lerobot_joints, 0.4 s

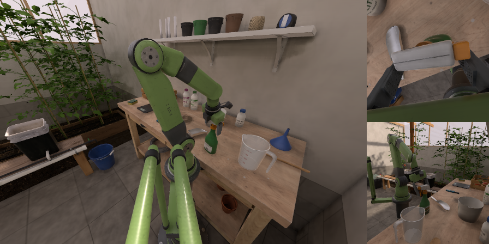R joints -32 -23 146 6 45 159, 161 153 174, 18 34 -92, 49 -84 -22, 87. Camera 1 -390 530, 1 86 -51, 100 -1 0
{"j1.pos": -31.6, "j2.pos": -22.8, "j3.pos": 145.6, "j4.pos": 6.4, "j5.pos": 45.2, "j6.pos": 159.5, "grip.pos": 84}

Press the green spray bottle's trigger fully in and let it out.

{"j1.pos": -31.5, "j2.pos": -23.0, "j3.pos": 145.4, "j4.pos": 5.6, "j5.pos": 45.4, "j6.pos": 160.0, "grip.pos": 99}
